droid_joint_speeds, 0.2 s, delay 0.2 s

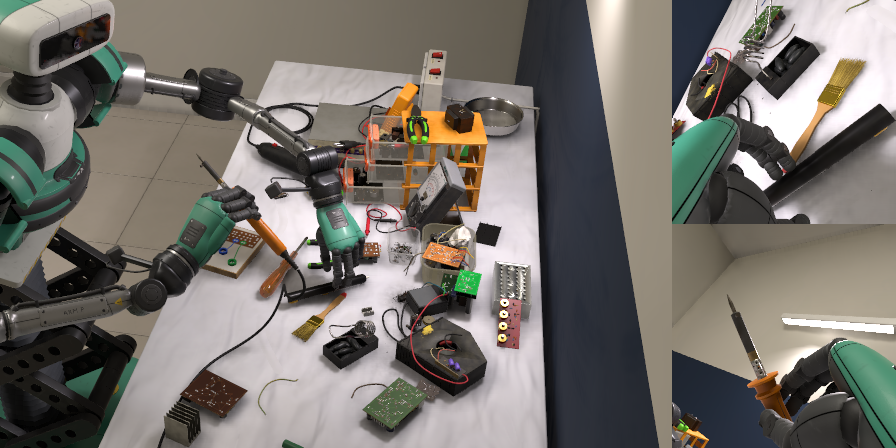R joints 77 89 -72 126 41 33 46, 489 -148 304, 48 81 -34, 17 30 94, 10, tips 24 40 122, 19 69 127, 4 62 126, -12 52 121, -27 57 109. L joints 80 35 -71 84 76 -54 -11, 619 55 30, 2 0 -100, -58 81 -1, 38, tips 15 -20 125, 23 -73 125, 7 -73 125, -10 -41 66, -21 -39 60. Torso joints 153. Base. Camera 787 -1329 1181, -10 80 -59, 99 15 4

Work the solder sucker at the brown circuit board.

[0.00, 0.00, 0.00, 0.00, 0.00, 0.00, 0.00, 1.00, 0.000, 0.000, 0.000, 0.000, 0.000, 0.000, 0.000, 0.000, 0.000, 0.000, 0.000, 0.000, 0.000, 0.000, 0.000, -0.03, 0.09, 0.01, 0.10, 0.01, 0.00, 0.00, 0.60, 0.000, 0.000, 0.000, 0.000, 0.000, 0.000, 0.000, 0.000, 0.000, 0.000, 0.000, 0.000, 0.000, 0.000, 0.000, 0.000, 0.000, 0.000, 0.00]
